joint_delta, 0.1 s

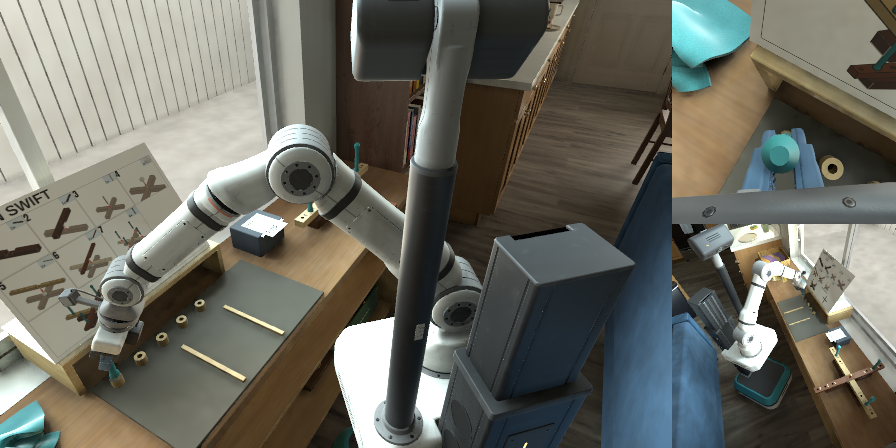R joints -81 38 91 0 25 0, 168 673 83, 7 42 -91, 99 -16 0, 13. Torso joints 380. Base. Camera -459 363 773, 80 -20 -57, -25 -97 -1

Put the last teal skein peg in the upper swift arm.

R507464511493525513487 B500500500
